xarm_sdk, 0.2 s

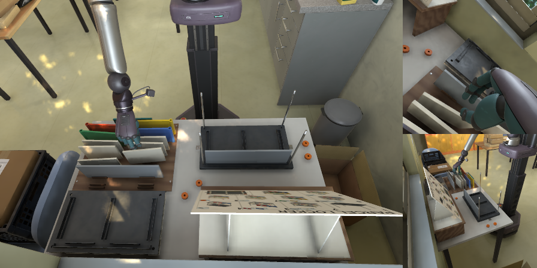R 567 -234 170, 0 0 -100, 99 10 0, 14, tips 15 32 124, 24 61 126, 6 61 126, -10 41 66, -21 39 60. Base. Camera 1058 71 917, -57 -6 -82, -3 100 -6
arm.set_servo_cartesian([567.2, -234.4, 170.2, -179.8, 0.0, 96.0])
arm.set_gripper_position(125)
arm.move_thumb(15.1, 32.0, 124.0)
arm.move_index(23.9, 60.9, 125.8)
arm.move_middle(6.3, 61.4, 125.5)
arm.move_ring(-9.8, 40.6, 66.5)
arm.move_little(-21.5, 38.8, 59.9)
base.move(0.0, 0.0, 0.0)

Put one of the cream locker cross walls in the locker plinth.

arm.set_servo_cartesian([566.3, -238.6, 133.0, -179.9, 0.1, 95.9])
arm.set_gripper_position(129)
arm.move_index(23.9, 60.8, 125.8)
arm.move_middle(6.3, 61.3, 125.5)
arm.move_ring(-9.9, 40.6, 65.9)
arm.move_little(-21.0, 38.8, 59.5)
